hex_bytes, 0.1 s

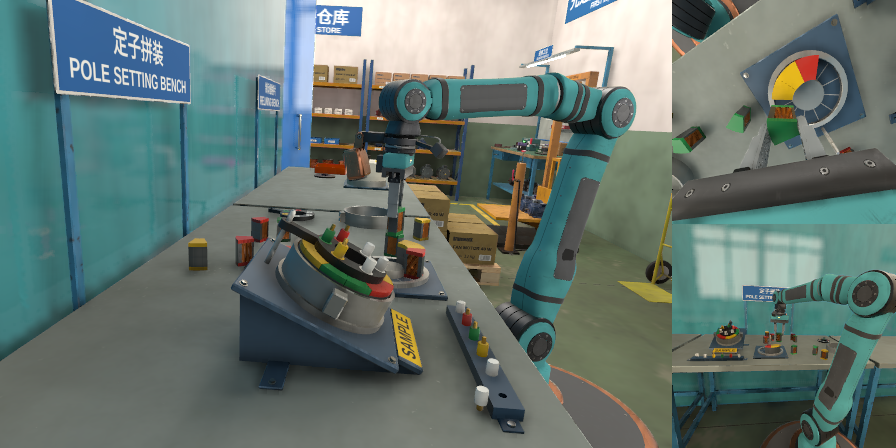R 136 187 934, 0 100 0, -31 0 -95, 37. Base. Camera 321, 1 23 97, 100 -6 0

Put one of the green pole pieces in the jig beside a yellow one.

80D800873800800800C47800800800
